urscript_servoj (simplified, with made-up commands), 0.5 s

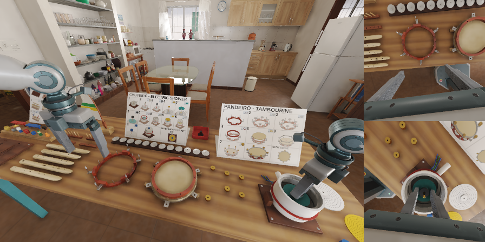R joints 88 70 -83 128 -88 94 -157, 453 -364 115, 0 0 -100, 57 -82 -1, 37. L joints -13 123 17 127 118 -72 42, 419 397 237, 0 0 -100, 0 -100 0, 128. Torso joints 638. Base. Camera 142 13 583, 82 13 -55, 15 -99 0
right: servoj([1.5302, 1.2271, -1.4543, 2.2360, -1.5298, 1.6381, -2.7388])
right: rq_move(182)
left: servoj([-0.2183, 2.1553, 0.2918, 2.2235, 2.0561, -1.2586, 0.7278])
left: rq_move(0)
set_torso([0.638])
set_base([0.000, 0.000, 0.0000])

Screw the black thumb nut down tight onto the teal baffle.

right: servoj([1.5279, 1.2307, -1.4520, 2.2406, -1.5342, 1.6334, -2.6376])
right: rq_move(255)
